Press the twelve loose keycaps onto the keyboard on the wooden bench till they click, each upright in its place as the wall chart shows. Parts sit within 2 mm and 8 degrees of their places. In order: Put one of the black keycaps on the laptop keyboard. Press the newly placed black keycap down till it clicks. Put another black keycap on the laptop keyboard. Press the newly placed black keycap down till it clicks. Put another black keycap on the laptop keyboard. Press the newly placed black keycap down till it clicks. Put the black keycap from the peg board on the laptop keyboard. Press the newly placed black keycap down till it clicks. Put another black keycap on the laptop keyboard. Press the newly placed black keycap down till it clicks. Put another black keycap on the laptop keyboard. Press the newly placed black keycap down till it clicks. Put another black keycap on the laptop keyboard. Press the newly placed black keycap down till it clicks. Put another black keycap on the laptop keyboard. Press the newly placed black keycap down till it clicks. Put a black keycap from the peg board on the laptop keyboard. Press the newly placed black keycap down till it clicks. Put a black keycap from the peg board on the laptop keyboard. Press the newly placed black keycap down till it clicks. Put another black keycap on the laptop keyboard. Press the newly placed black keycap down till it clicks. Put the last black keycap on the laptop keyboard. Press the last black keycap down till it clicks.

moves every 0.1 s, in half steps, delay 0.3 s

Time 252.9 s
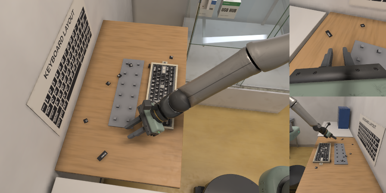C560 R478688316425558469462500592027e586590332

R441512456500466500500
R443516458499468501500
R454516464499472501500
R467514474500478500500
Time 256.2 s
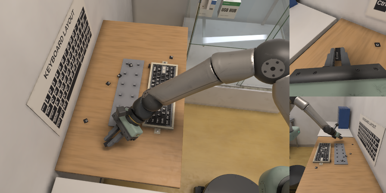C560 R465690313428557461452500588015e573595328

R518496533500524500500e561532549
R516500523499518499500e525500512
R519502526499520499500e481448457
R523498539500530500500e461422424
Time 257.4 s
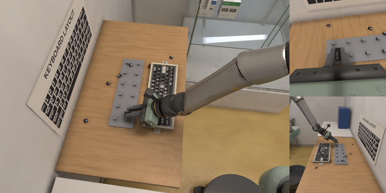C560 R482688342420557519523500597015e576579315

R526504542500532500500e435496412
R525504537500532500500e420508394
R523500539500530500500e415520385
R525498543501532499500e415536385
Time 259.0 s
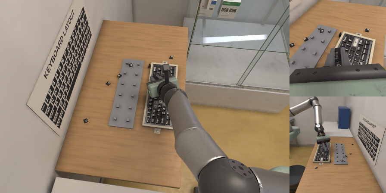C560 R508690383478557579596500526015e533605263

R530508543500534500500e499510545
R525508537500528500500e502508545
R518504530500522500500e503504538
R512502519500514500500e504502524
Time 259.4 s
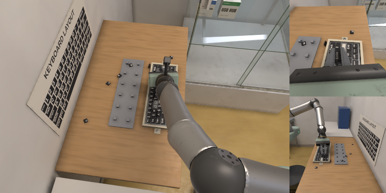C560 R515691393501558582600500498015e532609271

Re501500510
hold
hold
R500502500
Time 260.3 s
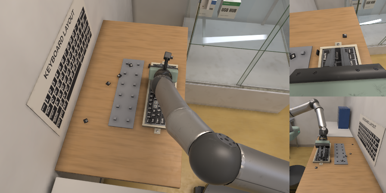C560 R518692398510558581599500487015e532609277

R500506500500500500510e503498506
R501502499500500500506e501498501
hold
R500500500
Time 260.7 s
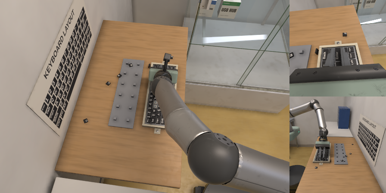C560 R518694398510558581599500487025e532610277

hold
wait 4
R500496500
R499492499500500500479
hold
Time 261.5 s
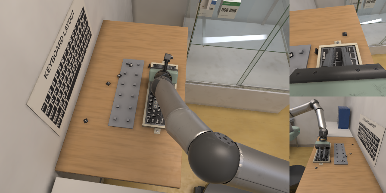C560 R518694398510558581599500487021e532610277

R500498500
hold
hold
R501508499e501500504
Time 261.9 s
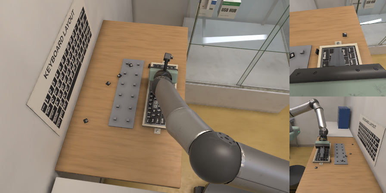C560 R518693397510558581599500487000e532609277

R501516499e500504506
R499524499e494514506
R497534497e493520504
R499538496497500500500e494518506
hold
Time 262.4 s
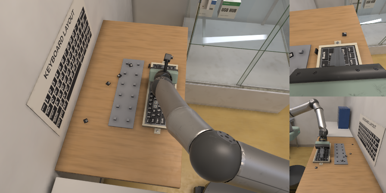C560 R518694398510557581599500487000e532610278

hold
hold
R501514499
R503492503492500500510
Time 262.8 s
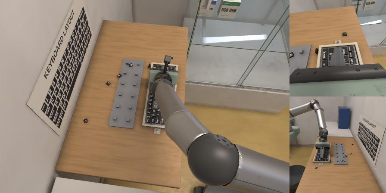C560 R518694397510555583599501487000e531612277

R512478527490502501500
R523472550490502501508
R534488570487504501500
R537504579486504503509
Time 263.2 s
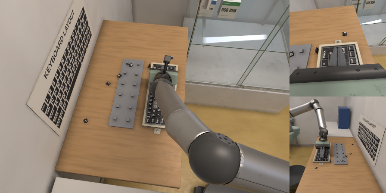C560 R518693398511557581599500487010e535606281

R533512569487504504500
R522514546491502503500
R508508523
hold
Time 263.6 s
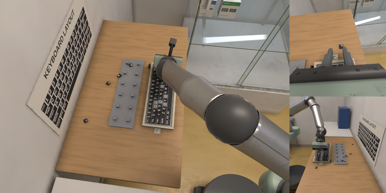C560 R526692414512565575599500484027e545601302

hold
hold
R501512501
R501522501
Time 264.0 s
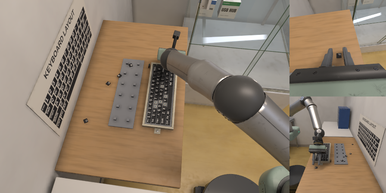C560 R527693418512567573599500483027e547601306

R501524501
R500518500
R499510499
R499506499
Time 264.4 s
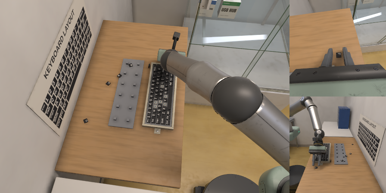C560 R528696418512567573599500483027e546604306

hold
R500502500
R500500500499500499473
hold
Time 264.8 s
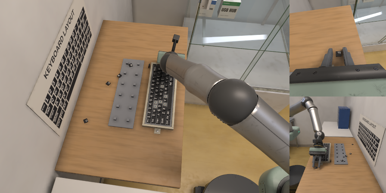C560 R528698418512567573599500483027e545605306

hold
hold
hold
hold
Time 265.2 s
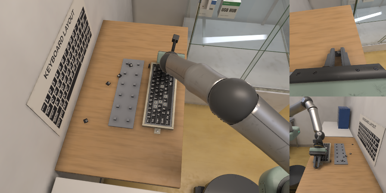C560 R527698418513567573599500483015e545605307

hold
R501488501
R501476499
R499474493500490500500
R496478487500480500500
R493484481500472500500
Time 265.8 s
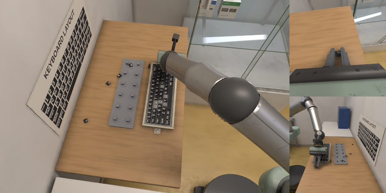C560 R528696418512567573599500483015e546603306

R492490477500466500500
R492494474500464500500
R492494474499462501500
R492494474499462501500
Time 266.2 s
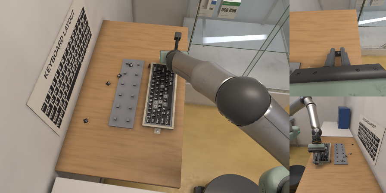C560 R526692414498567574600500504015e547597301

R492494477500462500500
R491496476501462501500
R492496474501462501500
R492496474500464500500
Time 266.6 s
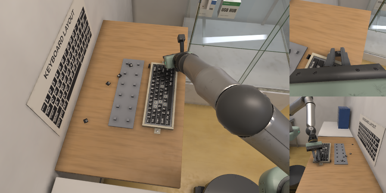C560 R525690408476567570595500532015e545596295

R491496473500464500500
R492496474500462500500
R493498476500462500500
R493498476500462500500
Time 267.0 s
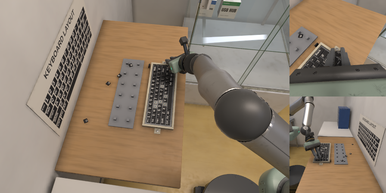C560 R523690402457567561582500558015e545596295

R492498474499462501500
R493498473499462501500e511500520
R493500473500462500500
R493500473500464500500
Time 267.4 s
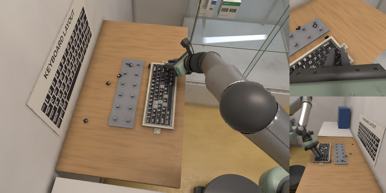C560 R521689397441567546562500579015e548594299

R492498474500464500500
R492498474500462500500
R493500473499462499500
R495500474499462499500e504514521
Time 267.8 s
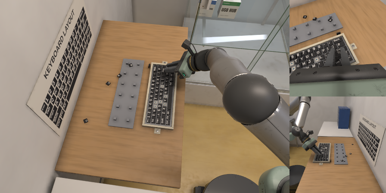C560 R520689391431567528537500593015e550595303

R492500472499462501500
R493502473499462501500
R495500474500462500500
R495500474500462500500
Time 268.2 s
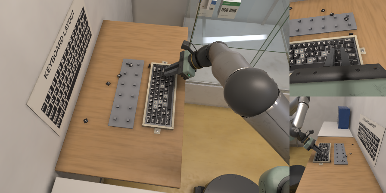C560 R518689385426567506508500600015e551597308

R493500473500464500500
R493500473500464500500e497520514
R493500473500462500500
R493502473500462500500
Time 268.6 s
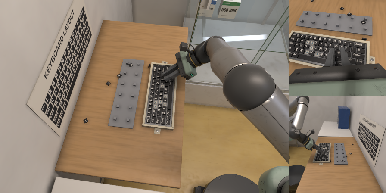C560 R517689379427567485479500598015e553600312

R496502473500462500500
R496502473499462501500
R495502474499464501500
R495502474500464500500e491524505
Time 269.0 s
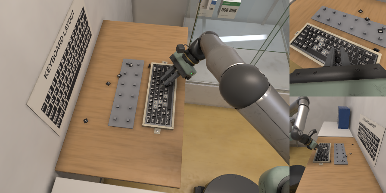C560 R516689373435567464452500588015e552604315

R493502473500462500500
R495504474500462500500
R498504474500464500500
R496504473500464500500e501512510
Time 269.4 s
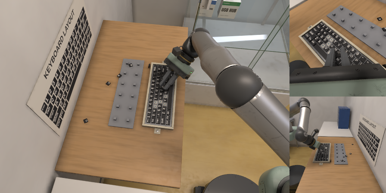C560 R515689367448567447429500570015e551609317

R493504473500462500500e505508511
R496504476500462500500e507508513
R495506474500464500500e503512511
R496506476500464500500e501512507
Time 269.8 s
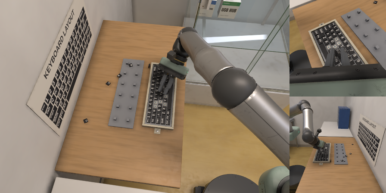C560 R514690361465567434412500547015e551612319

R498506477500466500500e501512507
R498506483500474500500
R499504487500482500500
R499502493500490500500
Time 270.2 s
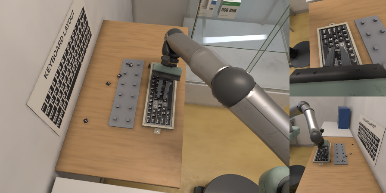C560 R513692356484567427402500521015e552615321

R499500499
hold
R500500500
hold
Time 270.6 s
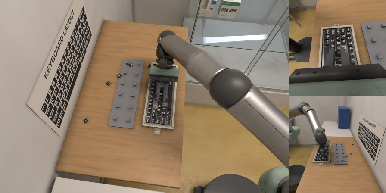C560 R513692354491567426401500513015e551616321

hold
R500508500
R500514500
R499512501
R499506501500500500510
R500502500500500500506
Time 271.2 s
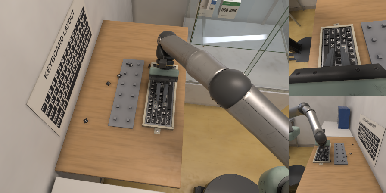C560 R513694354491567426401500513015e550617321

hold
hold
hold
hold
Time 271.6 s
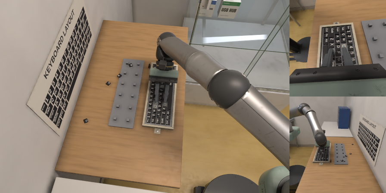C560 R513694354491567426401500513021e550618322

R500496500
R500492500500500500479
R500494500
hold
R500508500
R500516500
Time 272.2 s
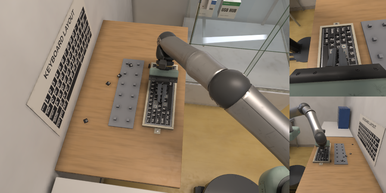C560 R513693354490567426401500513000e551617321

R500524503
R500534503
R500536500
hold
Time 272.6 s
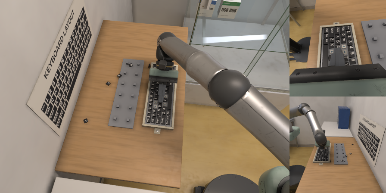C560 R513694354490567426401500513000e551618322

hold
hold
R502512496
R497492494503502497510
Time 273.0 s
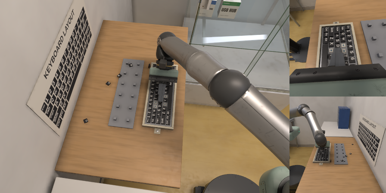C560 R513695355490566425401499512000e551620323

R473478490501510499500
R448468486500520500508
R425476480497528500500
R409484477496534501509
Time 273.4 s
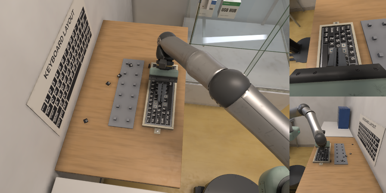C560 R512693354489566426401500514010e551617322

R401490475496536501500e482494476
R401494475494536503500e482496473
R400498474496538504500e481494474
R401500475496538504500
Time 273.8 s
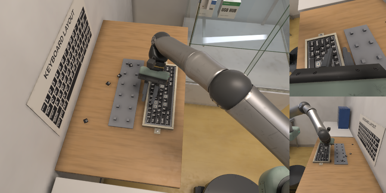C560 R494689350473564428407500536027e548615318

R401502475496538504500
R401504478496538504500
R403506477497538506500
R403510477497536506500
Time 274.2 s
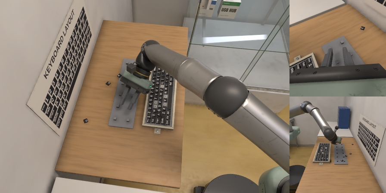C560 R472688344452561436420500560027e545614312

R406514477498536504500e475508463
R413516478498534504500e474512461
R430516482498526504500
R451512489498520504500
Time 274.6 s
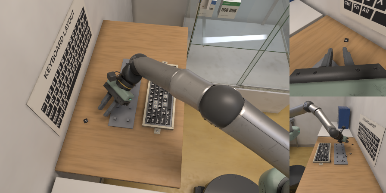C560 R451690339434557450440500580027e540615305

R476508495
R493504498500504500500
hold
hold
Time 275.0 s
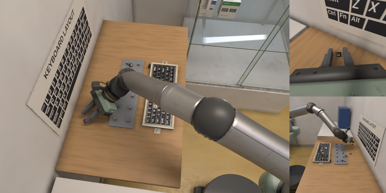C560 R437692335425555462455500589027e537617301

R500510500
R500520500
R500522500
R499516501
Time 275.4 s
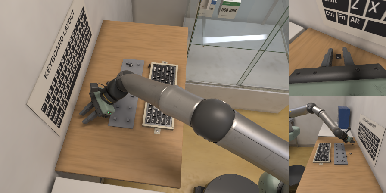C560 R437693335425555463456500590027e537617301

R500510500
R500508500
hold
hold
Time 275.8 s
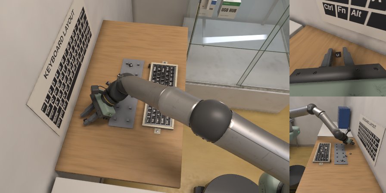C560 R437697335425555463456500590027e536620301

R500498500500500500473
hold
hold
hold
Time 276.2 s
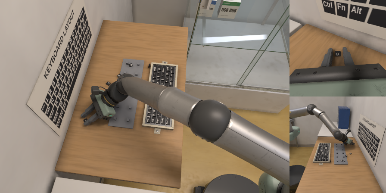C560 R437698335425555463456500590024e536620302

hold
R500488500
R501476499
R513472502501508499500
R524476508500520500500
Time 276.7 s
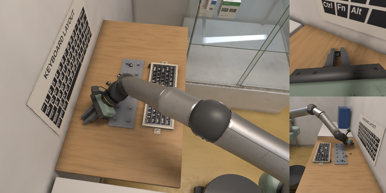C560 R437697335425555463456500590015e537619301

R537482509500528500500
R544488511500534500500e516432465
R546490511500538500500
R546492511500538500500
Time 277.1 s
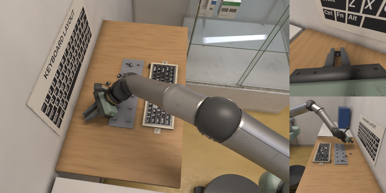C560 R442691336421555473468500595015e539608298

R546494511500536500500
R548496512501536499500
R548496512501538499500
R548496512500538500500
